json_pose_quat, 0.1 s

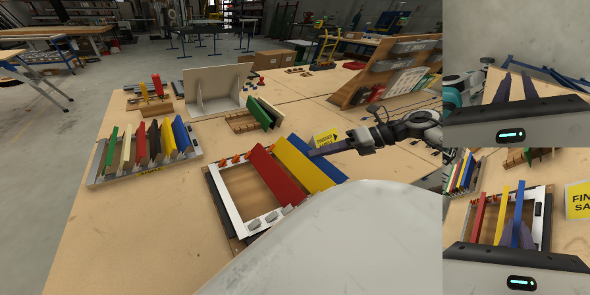R 264 -557 89, 60 36 -72, -18 -81 -56, 17. L 390 351 168, 0 0 -100, 97 22 0, 29. Base. Head -34 43. Camera 138 -46 488, 60 -41 -68, -57 -82 0
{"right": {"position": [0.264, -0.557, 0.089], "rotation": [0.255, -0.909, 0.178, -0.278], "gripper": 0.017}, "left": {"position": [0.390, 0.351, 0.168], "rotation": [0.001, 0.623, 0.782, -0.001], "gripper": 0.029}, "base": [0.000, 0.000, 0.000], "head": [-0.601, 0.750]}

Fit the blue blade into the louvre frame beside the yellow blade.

{"right": {"position": [0.264, -0.557, 0.087], "rotation": [0.252, -0.910, 0.178, -0.277], "gripper": 0.031}, "left": {"position": [0.391, 0.350, 0.168]}, "base": [0.000, 0.000, 0.001], "head": [-0.599, 0.750]}
